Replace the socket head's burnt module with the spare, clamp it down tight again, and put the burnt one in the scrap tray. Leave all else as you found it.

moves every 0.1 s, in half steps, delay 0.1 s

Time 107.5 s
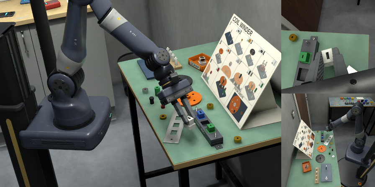C530 R519715572537577448418500442019e443607613

R547486551500534500500
R547506553500534500500
R543518548500532500500
R533532537502524499500
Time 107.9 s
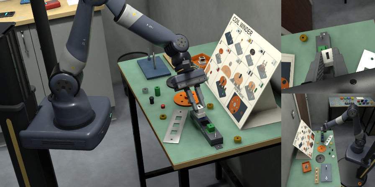C530 R529713583523577440407500464019e452610618

R521542525502516499500
R510542511
R501534502
R497518499
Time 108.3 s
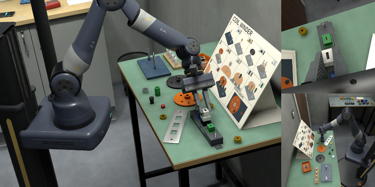C530 R533722588517577439404500474019e463617622

hold
R499500498
hold
hold
R497498499
